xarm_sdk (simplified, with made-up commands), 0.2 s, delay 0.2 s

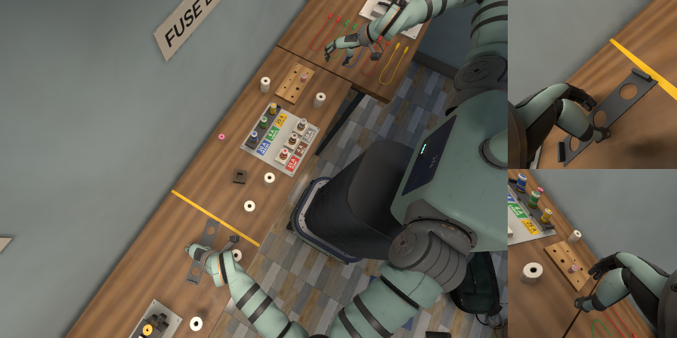R 426 -298 151, 0 0 -100, 99 16 0, 47, tips 12 10 105, 18 69 106, 3 69 106. L 492 488 13, 0 0 -100, -97 -24 0, 45, tips 13 -10 105, 18 -68 106, 3 -68 106. Base. Camera 370 397 860, 14 -27 -95, -86 -51 2
right.set_servo_cartesian([425.9, -298.0, 151.4, 180.0, -0.2, 98.9])
right.set_gripper_position(493)
right.move_thumb(12.2, 9.8, 104.7)
right.move_index(17.9, 69.0, 105.8)
right.move_middle(3.1, 69.3, 105.6)
left.set_servo_cartesian([492.0, 488.3, 13.3, 180.0, -0.2, -76.1])
left.set_gripper_position(479)
left.move_thumb(12.7, -10.3, 104.8)
left.move_index(17.6, -68.3, 105.5)
left.move_middle(3.3, -68.2, 105.5)
base.move(0.0, 0.0, 0.0)

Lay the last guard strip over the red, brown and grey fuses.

right.set_servo_cartesian([425.9, -298.1, 151.4, 180.0, -0.2, 98.9])
right.set_gripper_position(496)
right.move_thumb(12.2, 9.5, 104.7)
right.move_index(17.9, 69.2, 105.8)
right.move_middle(3.2, 69.3, 105.6)
left.set_servo_cartesian([491.8, 488.5, 10.8, 180.0, -0.2, -76.1])
left.set_gripper_position(375)
left.move_thumb(12.7, -15.5, 104.8)
left.move_index(17.6, -63.3, 105.5)
left.move_middle(3.3, -63.3, 105.3)
base.move(0.0, -0.1, 0.0)
